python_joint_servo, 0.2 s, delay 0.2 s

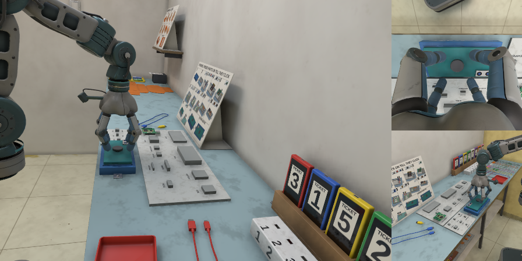R joints 44 -50 0 120 0 59 -19, 482 -85 68, 1 0 -100, 91 41 0, 70, tips 0 -42 158, 47 0 158, 0 47 158, -47 0 158. Torso joints 430. Camera 178 -834 389, 60 74 -31, 80 -60 11
arm.servo_j([0.763, -0.864, 0.003, 2.098, 0.003, 1.036, -0.324])
arm.gripper.move(0.070)
arm.move_thumb(0.000, -0.042, 0.158)
arm.move_index(0.047, 0.000, 0.158)
arm.move_middle(0.000, 0.047, 0.158)
arm.move_ring(-0.047, 0.000, 0.158)
torso.move(0.430)

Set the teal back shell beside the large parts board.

arm.servo_j([0.762, -0.862, 0.015, 2.103, 0.003, 1.019, -0.324])
arm.gripper.move(0.051)
arm.move_thumb(0.000, -0.033, 0.157)
arm.move_index(0.035, 0.000, 0.157)
arm.move_middle(0.000, 0.035, 0.157)
arm.move_ring(-0.035, 0.000, 0.157)
